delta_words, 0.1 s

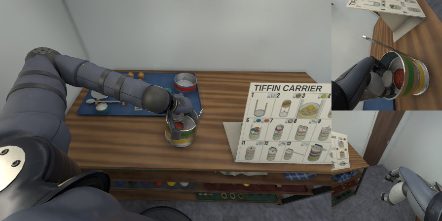R 556 221 -214, 18 94 30, 85 -30 43, 26, tips 15 26 124, 24 67 125, 6 67 125, -10 40 66, -21 39 59. L 52 449 363, -12 94 32, -91 3 -41, 35, tips 15 -13 124, 15 -80 126, 6 -44 65, -10 -41 58, -22 -41 52. Head 30 49. Camera 544, 0 75 66, 100 0 0

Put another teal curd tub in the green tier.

R right 0 tipaway 0t500500500i500499500m500500501r500500500l500500500 L right 0 close 1t500499500i500501500m500500506r500500506l500501503
